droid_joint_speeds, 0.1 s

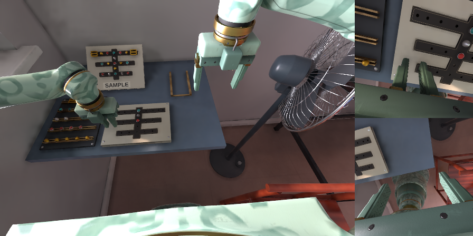R joints 104 35 -80 113 -124 125 35, 421 -127 242, 0 0 -100, 0 -100 0, 90. L joints 90 50 -99 113 -128 92 -143, 443 220 51, 1 -2 -100, 0 -100 2, 19. Torso joints 309. Base. Camera 148 -5 504, 55 -4 -83, -8 -100 0

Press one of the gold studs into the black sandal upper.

[0.00, 0.00, 0.00, 0.00, 0.00, 0.00, 0.00, 0.18, 0.03, 0.66, -0.08, 0.23, 0.04, -0.12, -0.39, 0.82, 0.000, 0.000, 0.000, 0.00]
